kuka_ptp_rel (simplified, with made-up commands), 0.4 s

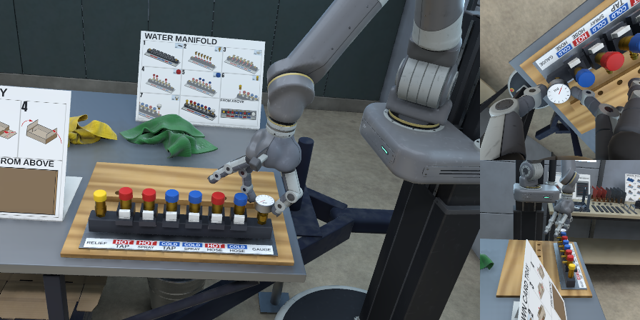R joints -50 24 -30 128 8 35 40, 453 145 116, 5 -4 -100, 74 -67 6, 42, tips 0 -36 176, 30 122 159, 0 30 178, -30 119 162. Torso joints 837. Camera 699 988 707, -18 -85 -49, -98 15 10

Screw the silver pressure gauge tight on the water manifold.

PTP_REL {A1 -3.90, A2 1.51, A3 -4.52, A4 -0.85, A5 2.91, A6 2.40, A7 13.34}
GRIP(25.5)
SET_thumb({thumb_x 0.0, thumb_y 7.1, thumb_z -2.5})
SET_index({index_x 0.0, index_y -5.7, index_z 5.1})
SET_middle({middle_x 0.0, middle_y -10.6, middle_z -3.7})
SET_ring({ring_x 0.0, ring_y -5.0, ring_z 4.3})
